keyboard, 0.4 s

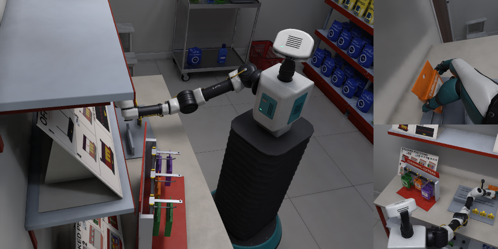R -386 1130 1423, -79 59 -18, -23 0 97, 86, tips 15 -4 125, 24 97 126, 6 97 125, -10 40 66, -21 39 60. Base. Camera 1226, 6 65 76, 100 -10 0

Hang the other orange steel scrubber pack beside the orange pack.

> r5 x19 thumb 0 7 1 index 0 -4 1 middle 0 -3 0 ring 0 -1 -4 little 1 0 -4
